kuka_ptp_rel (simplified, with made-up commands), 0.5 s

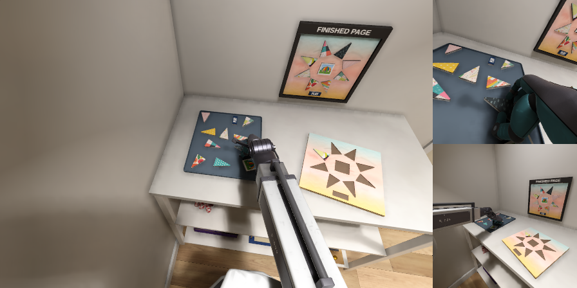R joints -33 79 38 -6 -38 40, 578 369 10, -2 34 -94, 100 6 -1, 11, tips 18 25 104, 18 69 104, 6 33 80, -8 29 72, -17 31 63. Torso joints 657. Base. Camera 20 208 770, 55 29 -78, 48 -88 0

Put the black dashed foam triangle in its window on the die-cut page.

PTP_REL {A1 0.10, A2 1.74, A3 -2.2, A4 0.32, A5 -1.72, A6 -0.43}
GRIP(0.0)
SET_thumb({thumb_x -1.0, thumb_y 0.6, thumb_z -0.1})
SET_middle({middle_x 0.6, middle_y -1.2, middle_z -5.0})
SET_ring({ring_x 0.3, ring_y -1.5, ring_z -5.0})
SET_little({little_x -0.4, little_y -0.7, little_z -4.6})
